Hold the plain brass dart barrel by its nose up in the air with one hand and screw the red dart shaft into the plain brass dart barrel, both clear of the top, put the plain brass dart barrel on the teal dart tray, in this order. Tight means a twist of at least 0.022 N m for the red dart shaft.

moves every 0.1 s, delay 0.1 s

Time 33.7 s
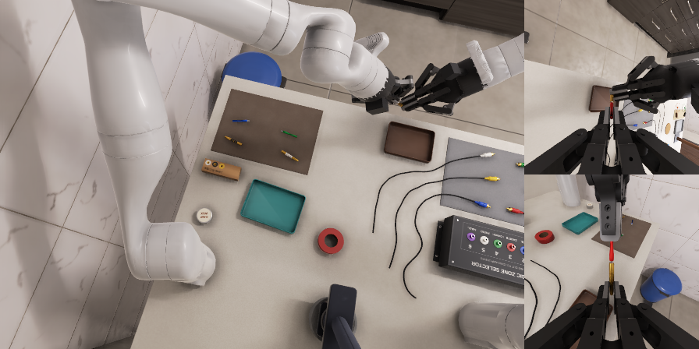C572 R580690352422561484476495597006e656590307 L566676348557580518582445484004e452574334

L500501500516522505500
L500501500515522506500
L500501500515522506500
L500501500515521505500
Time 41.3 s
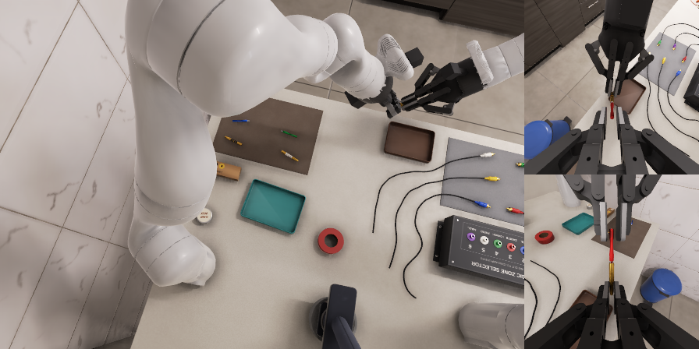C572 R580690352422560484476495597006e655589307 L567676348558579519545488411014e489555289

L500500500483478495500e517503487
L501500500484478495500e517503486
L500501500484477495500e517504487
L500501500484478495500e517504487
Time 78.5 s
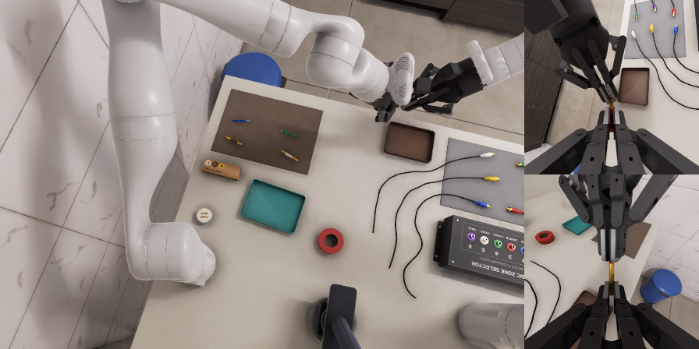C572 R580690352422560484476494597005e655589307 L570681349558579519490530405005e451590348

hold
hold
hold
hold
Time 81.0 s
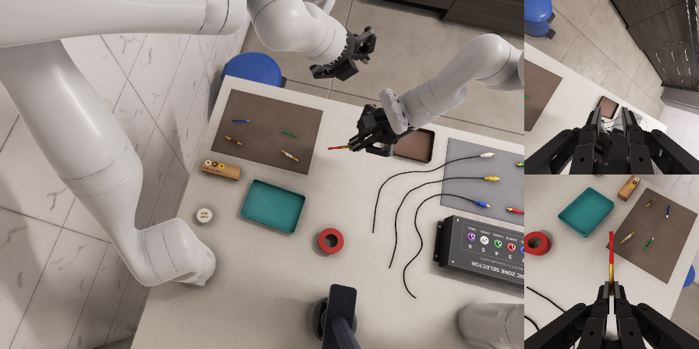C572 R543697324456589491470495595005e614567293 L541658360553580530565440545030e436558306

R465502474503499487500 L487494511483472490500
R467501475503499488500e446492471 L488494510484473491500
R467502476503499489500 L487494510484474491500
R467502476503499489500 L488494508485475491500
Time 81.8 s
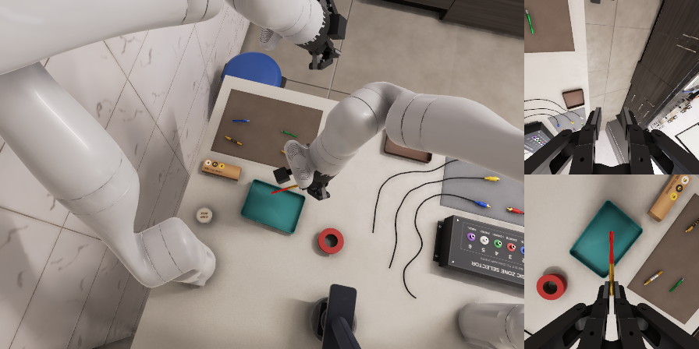C572 R513700302490599497466499594005e571566270 L532654366551579533506458591030e436554297

R476523481503499489500
R490528492502499492500 L500500499500500500500
R499522499
R499508500500500499500
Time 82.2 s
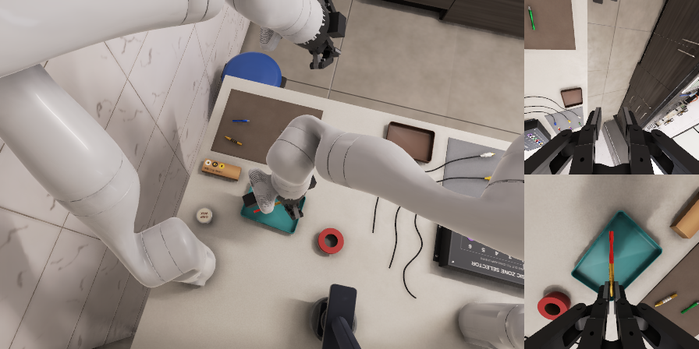C572 R509709298500600500465500594005e556575267 L532654366551579533506459591030e437554297

hold
hold
R501501500
hold
R500501499500501500500
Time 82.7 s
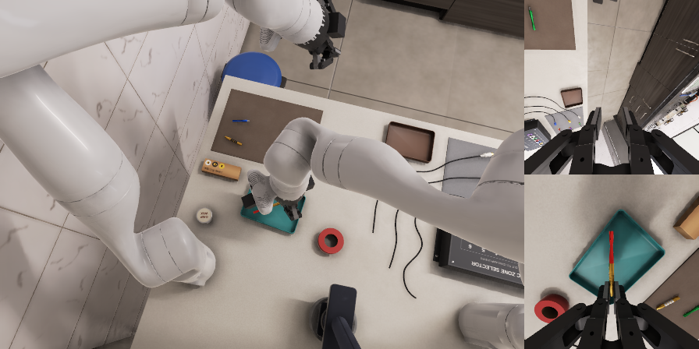C572 R509709298500600500465500594005e556575267 L532654366551579533506458591030e437553297

R500502497500505500500
R499504495500510500500e494501492
R499506495500513500500e492502491
R499508496500514500500
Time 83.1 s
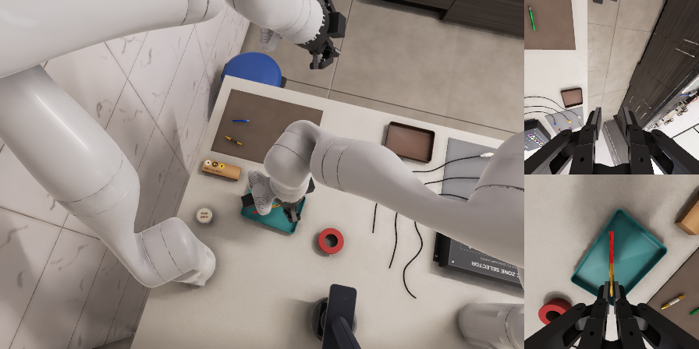C572 R509711297500600500476500597005e554575264 L532654366551579533506458591030e437554297

R500509497500515500500
R500509497500513500500
R500510499501509501500
R500510500500505501500
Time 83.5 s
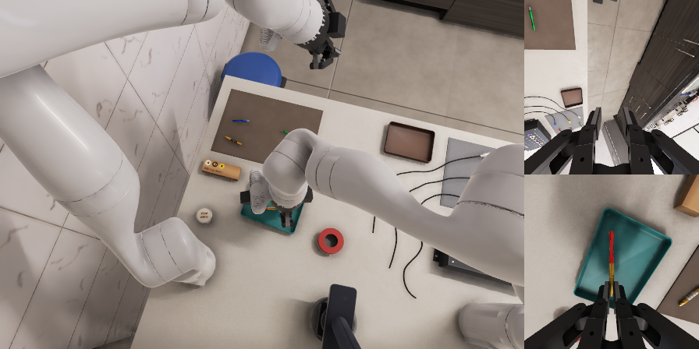C572 R508715295500600500496500600005e551577263 L532654366551579533506458591030e437554297

R500509499500502500500
R499506500500501500512
hold
hold
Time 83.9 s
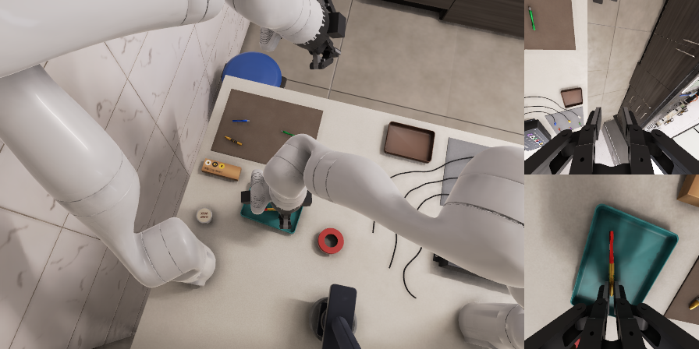C572 R508718295500600500500500600007e550579263 L532654366551579533506458591030e437554297

hold
hold
hold
R500496500
R500489500
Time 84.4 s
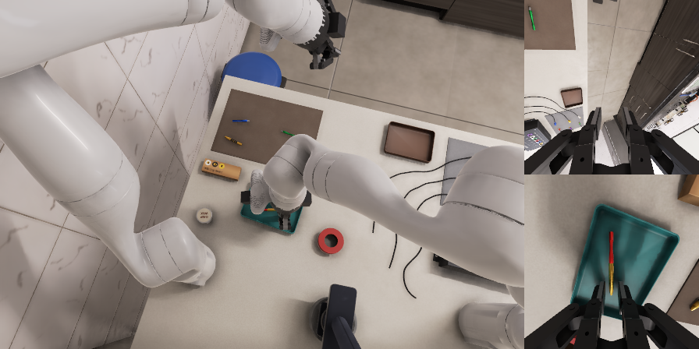C572 R508718295500600500500500600018e550579263 L532654366551579533506458591030e437554297

R500475501
R500464500
R499457500
R500458499
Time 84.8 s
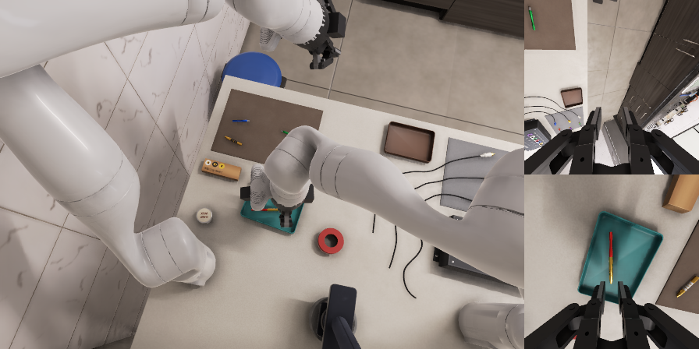C572 R508705295499600500500500600018e557571260 L532654366551579533506458591030e437554297

R500463501e513487489
R501472501
R501485500
hold
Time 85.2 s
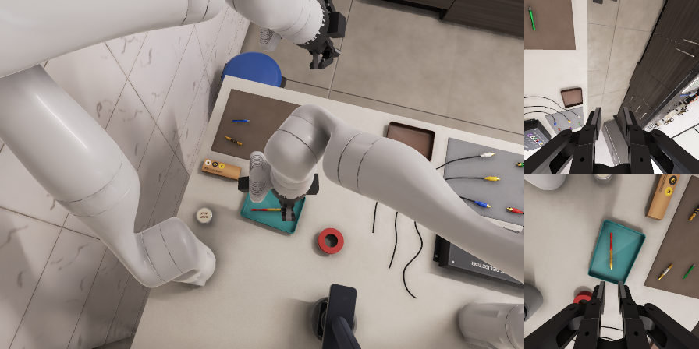C572 R508691295499600500500500600018e562567256 L532654366551579533506458591030e437554297

hold
hold
hold
hold
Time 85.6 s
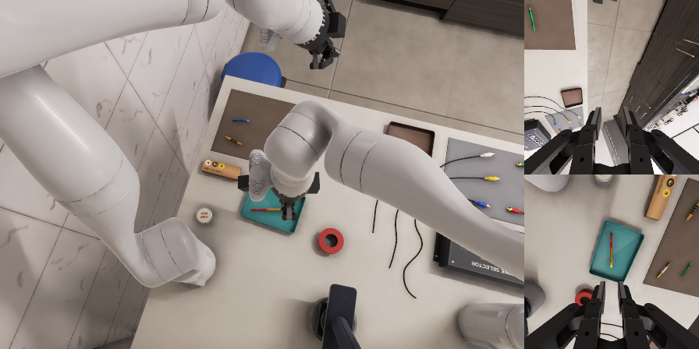C572 R509691295500600500500500600018e561567256 L532654366551579533506458591030e437554297

hold
hold
hold
hold
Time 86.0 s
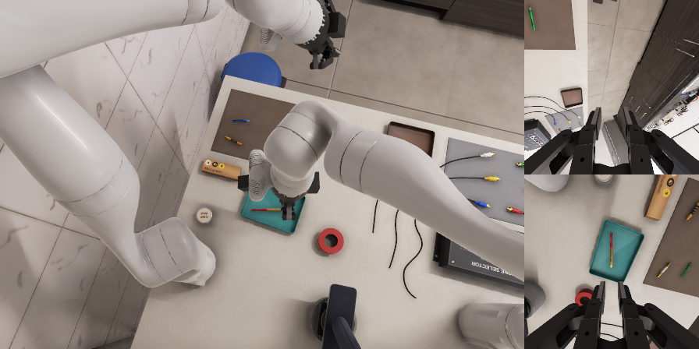C572 R509691295500600500500500600018e561567256 L532654366551579533506458591030e437554297

hold
hold
hold
hold
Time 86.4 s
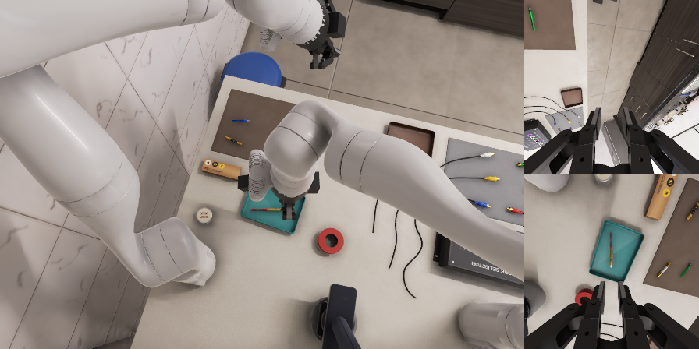C572 R509691295500600500500500600018e561567256 L532654366551579533506458591030e437554297

done
